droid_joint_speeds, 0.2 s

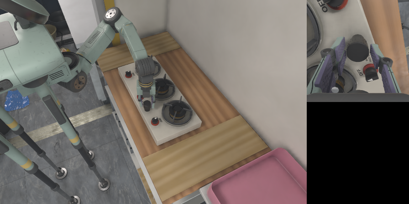R joints -24 112 78 127 66 86 -162, 484 -254 917, 0 0 -100, -84 54 0, 45. Torso joints 618. Base. Camera 145 -810 1763, 34 51 -79, 82 -57 -1

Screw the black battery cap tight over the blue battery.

[0.00, 0.00, 0.00, 0.00, 0.00, 0.00, 0.00, 0.72, 0.000, 0.000, 0.000, 0.00]
